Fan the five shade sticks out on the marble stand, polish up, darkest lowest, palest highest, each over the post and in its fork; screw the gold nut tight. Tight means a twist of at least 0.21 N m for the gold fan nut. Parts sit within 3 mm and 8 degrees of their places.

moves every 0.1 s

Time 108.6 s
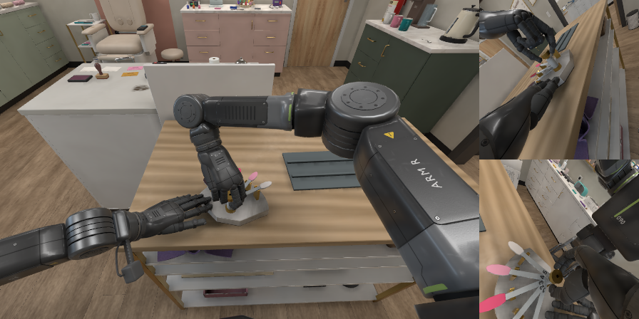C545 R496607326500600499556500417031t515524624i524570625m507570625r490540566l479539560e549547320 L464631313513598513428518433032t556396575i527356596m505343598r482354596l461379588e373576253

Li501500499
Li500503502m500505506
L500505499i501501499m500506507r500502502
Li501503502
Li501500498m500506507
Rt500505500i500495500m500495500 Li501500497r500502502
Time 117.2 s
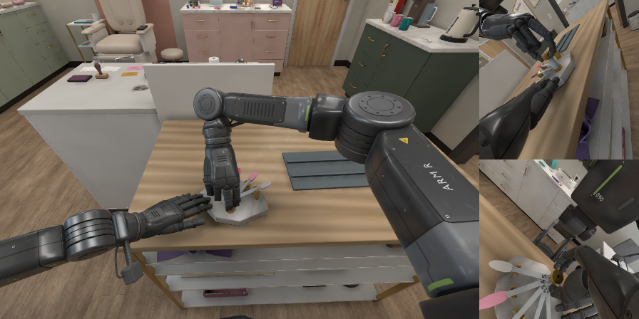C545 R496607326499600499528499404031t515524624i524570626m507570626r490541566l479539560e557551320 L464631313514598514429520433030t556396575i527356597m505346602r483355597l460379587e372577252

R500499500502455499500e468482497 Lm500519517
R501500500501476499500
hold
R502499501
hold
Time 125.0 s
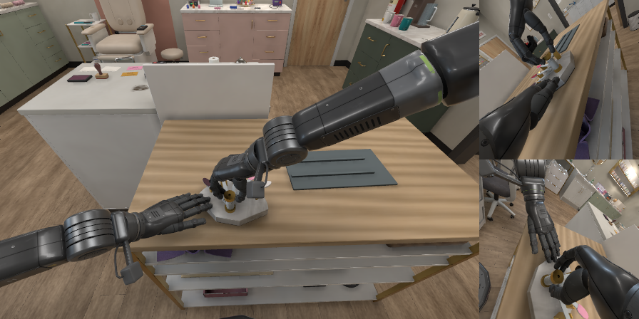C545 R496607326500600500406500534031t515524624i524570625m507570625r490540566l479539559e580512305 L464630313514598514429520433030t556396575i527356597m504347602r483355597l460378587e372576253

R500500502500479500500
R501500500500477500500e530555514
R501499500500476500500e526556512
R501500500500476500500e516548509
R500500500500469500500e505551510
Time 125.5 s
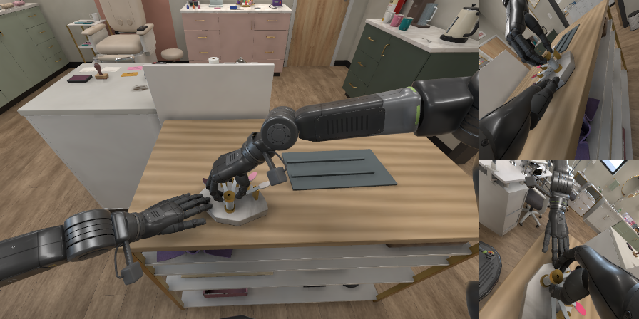C545 R496607326501600500400501493031t515524624i524570625m507570625r490540566l479539559e591534310 L464630313514598514429520433030t556396575i527356597m504347602r483355597l460378587e372576252

R500500501500458500500
R500499502500449500500 Lm501518516
R499500500500444500500
R499500499500442500500e452515516 Lm501518516
R499500500500442500500
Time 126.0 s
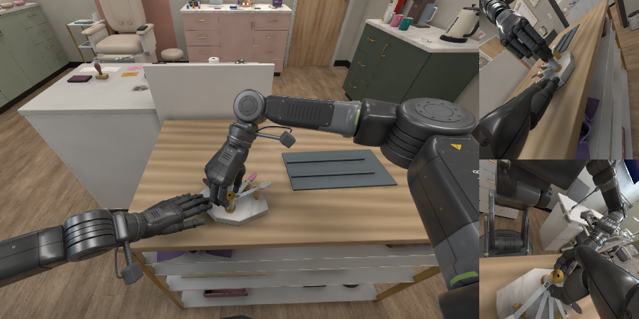C545 R496607326500600500447500415031t515524624i524570625m507570625r490540566l479539559e578552318 L464631313514598514429520433030t556396575i527356597m504347602r483355597l460378587e372576252

R499499500500443500500e445497510
R499500499501442499500e445491506
R500499499501442499500
R500499500501442499500e455490499
R500499500501453499500e465481497
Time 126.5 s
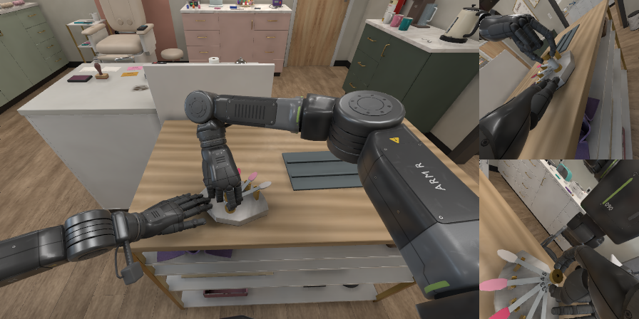C545 R495607326499600499545499410031t515524624i524570625m507570625r490540566l479539559e553550320 L464631313514598514429520433030t556396575i527356597m505347602r483355597l460378587e372577252

R501499500502474499500
R502499501501492499500
hold
hold
Rt500505500i500495500m500495500
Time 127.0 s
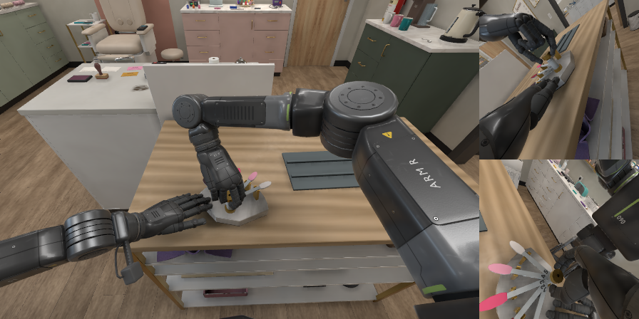C545 R495607326500600499556499417031t515524624i524570625m507570625r490540566l479539559e548547320 L464631313514598514429520433030t556396575i527356597m505346602r483355597l460378587e372577252

hold
Rm500495500
R501500500t500504500i500501500m500501500 Lm500519517
Rt500503499i499498499m500498499
Rt501509498i499494499m499495498r500500498l500500499
Rt501514496i499490498m499491497r500500497l501500497
Rt501515496i499490498m499490497
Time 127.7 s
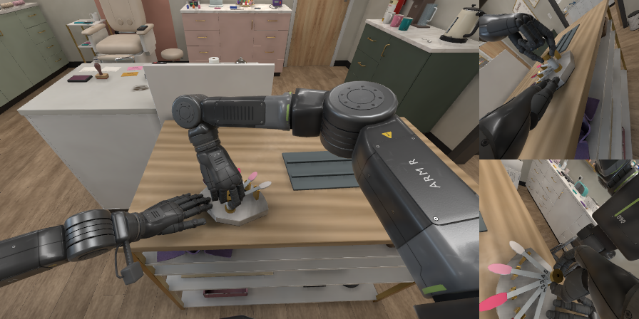C545 R495607326500600500556500417023t515529624i524567626m506567625r490541564l479539558e548547320 L464631313514598514429520433030t556396575i527356597m504346602r483355597l460378587e372577253

R501500500501508500500t501516495i499490497r500500497
R501500500501523500500r500500497l501500497
R501500500500539500500e523502502
R501499501500549501500r500500497
R501499500500554501500t503516495r500501497l500500498e544500499
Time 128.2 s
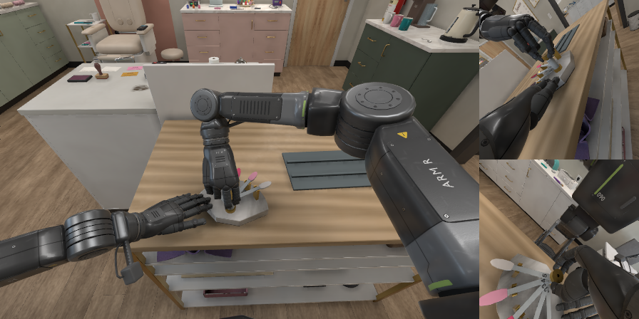C545 R496607326501600500511500401021t514530624i525566625m505565625r490540560l480539554e557547320 L464631313514598514429520433030t556396575i527356597m504346602r483355597l460378587e372577252

R501500500500555501500
R501500500500555501500e551494492
R501499500500556501500r500501498l500501499 Lm500519517
R501499500500556500500e546486486
R501500500500556500500
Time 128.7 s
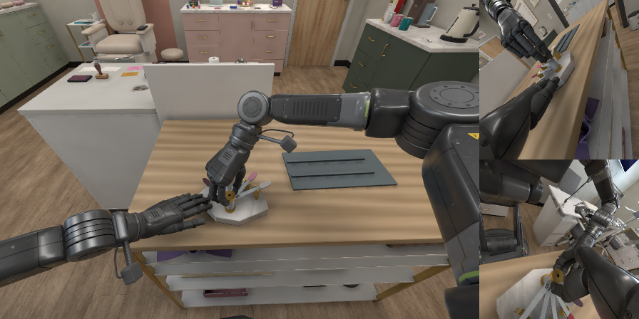C545 R496607327501600500422501437021t515530624i525566625m505564625r490542557l479540552e582544316 L464631313514598514429520433030t556396575i527356597m504347602r483355597l460378587e372576252

R501500500500552501500e530471483
R501499499500545501500r499501499l500501499
R500500500500539501500
R500500500500532500500e488452488
R500499500500522500500 Lm501519517
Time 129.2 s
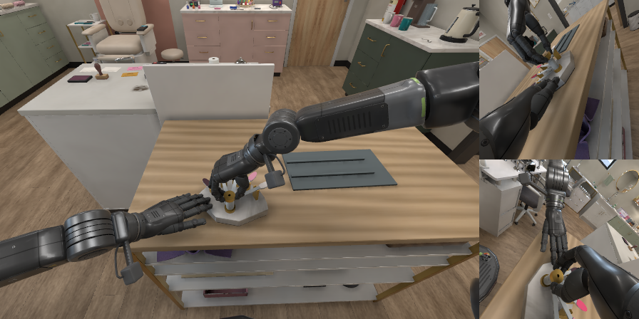C545 R496607326500600500400500510021t514530624i525566625m505565625r490542556l478541551e587525309 L464631313514598514429520433030t556396575i527356597m504347602r483355597l460378587e372577253

R499499500500514500500
R499499500500510500500e481470492
R499500500500510500500
R499500500500510500500
R501499500500510499500e470470488 Lm501519516
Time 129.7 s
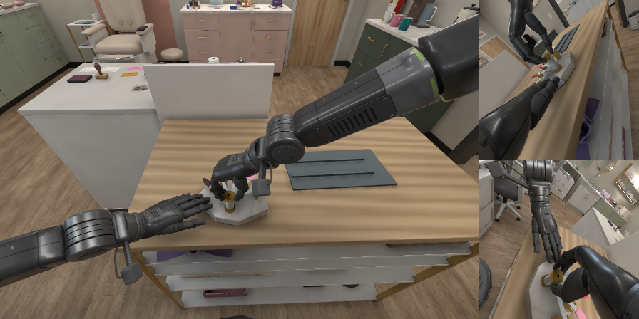C545 R496607326499600500405500531021t514529624i525565625m505564625r490543556l478541551e576508304 L464631313514598514429520433030t556396575i527356597m504347602r483355597l460378587e372576252

R501499500500509499500e483484493
R500500499500509500500e501501500
R500500500500510500500
R500500500500510500500
R500499500500510500500
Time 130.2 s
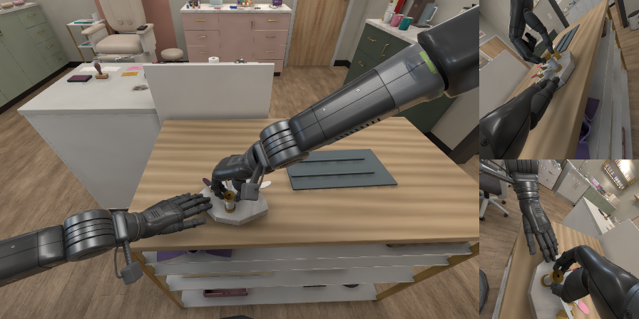C545 R496607326500600500411500546021t514529624i525565625m505565625r490543556l478541551e576508304 L464630313514598514429520433030t556396575i527356597m504347602r483355597l460378587e372576252

R500500500500521500500
R500500500500536500500e506524513 Lm501518516
R500499500500547500500
R500500500500553500500t504516495i497490497l500501500e466506512
R500500500500555500500
